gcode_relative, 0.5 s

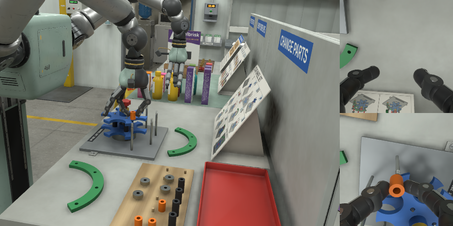R 450 -96 151, 0 -1 -100, -97 -24 0, 13, tips 0 -16 145, 23 86 140, 0 15 146, -23 86 140. L 538 267 175, 0 -1 -100, 0 100 -1, 41, tips 0 30 145, 23 -102 129, 0 -28 146, -23 -100 131. Base. Camera 704 -1021 495, -13 93 -34, 98 16 6

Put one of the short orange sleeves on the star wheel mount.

T1 G91 G1 X-1.9 Y1.4 Z-5.2 A-0.3 B0.3 C1.6 S0.0
T2 G91 G1 X0.1 Y-0.2 Z0.0 A0.0 B0.0 C0.0 S41.3
